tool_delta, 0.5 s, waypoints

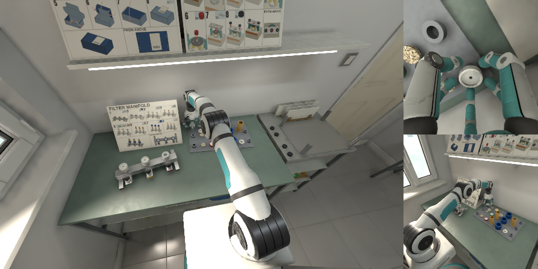R -70 776 770, -1 100 0, -11 -1 99, 53, tips 0 -35 147, 33 -11 147, 20 29 147, -21 28 147, -33 -11 146. Base. Camera 817, 0 76 66, 100 0 0

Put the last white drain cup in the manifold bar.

R500500500500500500480t500512500i491503500m495491500r506493500l509503501 B500499500
